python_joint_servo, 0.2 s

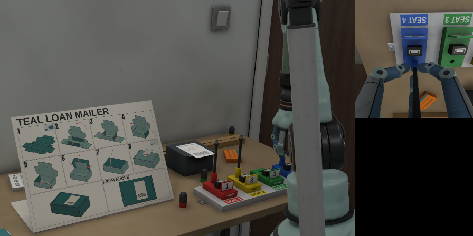R joints 65 22 116 15 39 -110, 160 -392 85, 0 1 -100, 83 56 0, 20, tips 0 -18 146, 15 9 146, -15 9 147. Torso joints 205. Base. Camera -342 1221 702, 47 -83 -30, -86 -50 5
arm.servo_j([1.136, 0.383, 2.025, 0.259, 0.683, -1.927])
arm.gripper.move(0.020)
arm.move_thumb(0.000, -0.018, 0.146)
arm.move_index(0.015, 0.009, 0.146)
arm.move_middle(-0.015, 0.009, 0.147)
torso.move(0.205)
base.move(0.000, 0.000, 0.000)

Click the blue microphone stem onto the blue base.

arm.servo_j([1.141, 0.346, 2.024, 0.250, 0.716, -1.918])
arm.gripper.move(0.026)
arm.move_thumb(0.000, -0.020, 0.147)
arm.move_index(0.019, 0.011, 0.147)
arm.move_middle(-0.018, 0.011, 0.147)
